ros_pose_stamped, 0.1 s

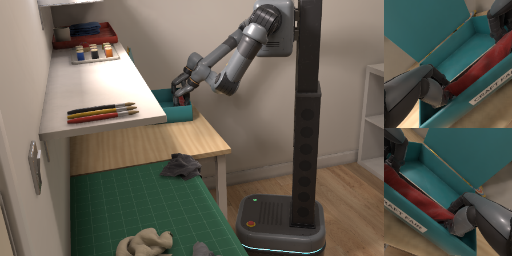R 570 -218 833, 0 -1 -100, 93 36 -1, 0, tips 16 45 121, 25 59 125, 6 56 124, -13 53 121. L 509 -32 833, 0 -1 -100, -97 -26 0, 0, tips 17 -45 121, 24 -58 125, 6 -57 124, -13 -51 121. Base. Camera -39 2013 1581, 22 -90 -38, -97 -22 -6
right_pose: {position: {x: 0.5702, y: -0.2177, z: 0.8331}, orientation: {x: -0.566, y: -0.824, z: 0.004, w: 0.000}}
right_gripper: {position: 0.0000}
right_thumb: {thumb_x: 0.0162, thumb_y: 0.0451, thumb_z: 0.1205}
right_index: {index_x: 0.0245, index_y: 0.0585, index_z: 0.1246}
right_middle: {middle_x: 0.0056, middle_y: 0.0562, middle_z: 0.1237}
right_ring: {ring_x: -0.0131, ring_y: 0.0528, ring_z: 0.1212}
left_pose: {position: {x: 0.5086, y: -0.0319, z: 0.8327}, orientation: {x: 0.794, y: -0.608, z: 0.001, w: 0.003}}
left_gripper: {position: 0.0000}
left_thumb: {thumb_x: 0.0166, thumb_y: -0.0447, thumb_z: 0.1211}
left_index: {index_x: 0.0245, index_y: -0.0581, index_z: 0.1251}
left_middle: {middle_x: 0.0056, middle_y: -0.0565, middle_z: 0.1238}
left_ring: {ring_x: -0.0130, ring_y: -0.0515, ring_z: 0.1211}
base: {forward: 0.0000, left: 0.0000, turn_left: 0.000}

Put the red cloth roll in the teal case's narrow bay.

right_pose: {position: {x: 0.5704, y: -0.2164, z: 0.8279}, orientation: {x: -0.566, y: -0.824, z: 0.004, w: 0.000}}
right_thumb: {thumb_x: 0.0199, thumb_y: 0.0610, thumb_z: 0.1132}
right_index: {index_x: 0.0236, index_y: 0.0442, index_z: 0.1191}
right_middle: {middle_x: 0.0056, middle_y: 0.0513, middle_z: 0.1213}
right_ring: {ring_x: -0.0132, ring_y: 0.0527, ring_z: 0.1212}
left_pose: {position: {x: 0.5094, y: -0.0327, z: 0.8275}, orientation: {x: 0.794, y: -0.609, z: 0.002, w: 0.003}}
left_thumb: {thumb_x: 0.0199, thumb_y: -0.0626, thumb_z: 0.1129}
left_index: {index_x: 0.0235, index_y: -0.0413, index_z: 0.1182}
left_middle: {middle_x: 0.0056, middle_y: -0.0513, middle_z: 0.1212}
left_ring: {ring_x: -0.0131, ring_y: -0.0519, ring_z: 0.1211}
